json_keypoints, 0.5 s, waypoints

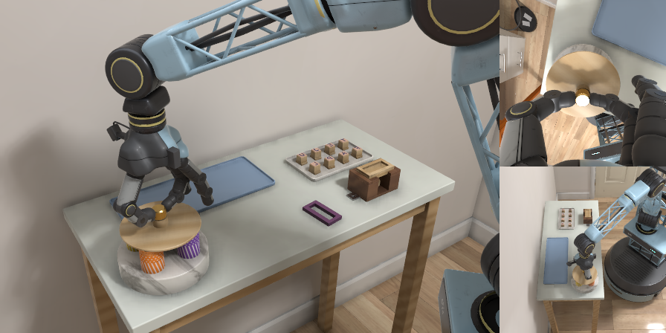R 700 0 120, 0 1 -100, -46 -89 -1, 19, tips 0 -23 157, 30 95 176, 0 20 160, -30 95 176. Camera 368 702 676, 19 -83 -52, -98 -22 -1
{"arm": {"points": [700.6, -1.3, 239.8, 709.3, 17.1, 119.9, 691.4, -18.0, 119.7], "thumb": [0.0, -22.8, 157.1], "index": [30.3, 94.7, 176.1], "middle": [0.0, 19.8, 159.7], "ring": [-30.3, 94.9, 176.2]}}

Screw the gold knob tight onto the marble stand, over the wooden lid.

{"arm": {"points": [699.8, -1.1, 240.8, 711.6, 3.0, 120.9, 688.4, -3.9, 120.8], "thumb": [0.0, -12.3, 151.8], "index": [30.3, 94.4, 176.3], "middle": [0.0, 1.8, 150.5], "ring": [-30.3, 95.1, 176.1]}}
